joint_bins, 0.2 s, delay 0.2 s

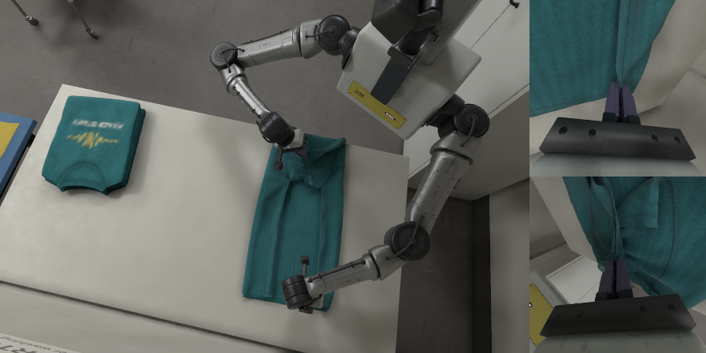R joints 54 49 -68 132 97 -71 -138, 314 -96 78, -32 55 -77, 42 -65 -64, 3. L joints 80 17 -93 47 73 -104 61, 654 251 39, -23 41 -88, -46 75 47, 3. Torso joints 234. Base. Camera 779 96 1138, -27 -20 -94, -67 74 3

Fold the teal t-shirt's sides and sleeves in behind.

128 128 128 128 128 128 128 2 128 128 128 128 128 128 128 6 128 128 128 128
